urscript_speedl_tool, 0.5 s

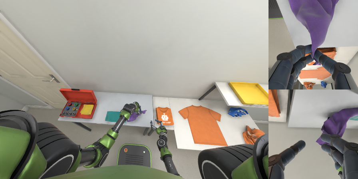R 196 900 265, -36 47 81, -91 0 -41, 31, tips 0 -25 146, 12 23 147, -12 24 146. L 63 879 362, 41 91 -3, 20 -5 98, 0, tips 0 7 147, 12 -7 148, -12 -4 148. Base. Camera 1036, 0 81 59, 100 0 0

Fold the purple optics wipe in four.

speedl(in_tool([-0.002, 0.001, 0.001, 0.01, 0.02, -0.03]), a=5) # right
rq_move(186) # right
set_thumb([0.000, -0.004, 0.000]) # right
set_index([0.000, 0.004, 0.000]) # right
set_middle([0.000, 0.004, 0.000]) # right
speedl(in_tool([0.000, 0.000, 0.001, 0.00, 0.00, 0.00]), a=5) # left
rq_move(254) # left
set_thumb([0.000, 0.000, 0.000]) # left
set_index([0.000, 0.000, 0.000]) # left
set_middle([0.000, 0.000, 0.000]) # left
set_base([0.000, 0.000, 0.000])
